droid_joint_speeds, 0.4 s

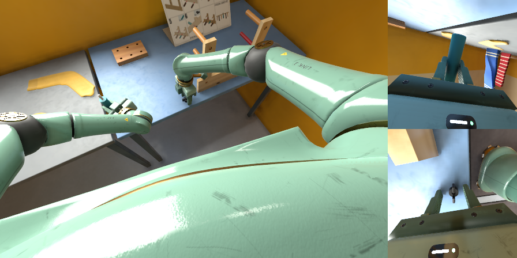R joints 69 11 -103 51 102 -72 141, 520 -111 15, -1 1 -100, -97 -23 1, 50. L joints 67 16 -121 79 52 -127 2, 527 228 99, 74 62 -26, -64 76 1, 26. Torso joints 416. Base. Camera 97 -18 634, 37 -12 -92, -30 -95 0

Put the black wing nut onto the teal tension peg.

[0.00, 0.00, 0.00, -0.01, 0.01, 0.00, -0.01, 0.58, 0.00, 0.00, 0.00, 0.00, 0.00, 0.00, 0.00, 0.85, 0.000, 0.000, 0.000, 0.000]
